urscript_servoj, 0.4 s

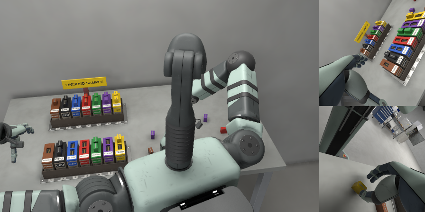R joints 121 31 29 113 14 -37 -130, 362 -128 901, 0 -1 -100, -56 83 -1, 30, tips 12 18 104, 19 60 105, 5 60 105, -8 34 55. L joints 156 80 42 106 66 -17 -89, 454 379 1074, 0 0 -100, -87 50 -1, 81, tips 13 27 93, 18 -105 93, 4 -106 95, -11 -106 91. Torso joints 755. Base. Camera -406 248 1873, 70 -30 -64, -40 -92 0
servoj([2.1160, 0.5334, 0.5129, 1.9786, 0.2424, -0.6387, -2.2739]) # right
rq_move(161) # right
set_thumb([0.012, 0.018, 0.104]) # right
set_index([0.019, 0.060, 0.105]) # right
set_middle([0.005, 0.060, 0.105]) # right
set_ring([-0.008, 0.034, 0.055]) # right
servoj([2.7237, 1.3939, 0.7369, 1.8505, 1.1523, -0.2966, -1.5605]) # left
rq_move(0) # left
set_thumb([0.013, 0.027, 0.093]) # left
set_index([0.018, -0.105, 0.093]) # left
set_middle([0.004, -0.106, 0.095]) # left
set_ring([-0.011, -0.106, 0.091]) # left
set_torso([0.755])
set_base([0.000, 0.000, 0.0000])

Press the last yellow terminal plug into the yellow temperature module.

servoj([2.0808, 0.5227, 0.5084, 1.9621, 0.2268, -0.6127, -2.2895]) # right
rq_move(173) # right
set_thumb([0.012, 0.021, 0.104]) # right
set_index([0.020, 0.058, 0.105]) # right
set_middle([0.005, 0.057, 0.105]) # right
servoj([2.7226, 1.3927, 0.7367, 1.8495, 1.1511, -0.2970, -1.5605]) # left
set_thumb([0.013, 0.027, 0.092]) # left
set_index([0.018, -0.106, 0.093]) # left
set_base([0.000, 0.000, 0.0005])
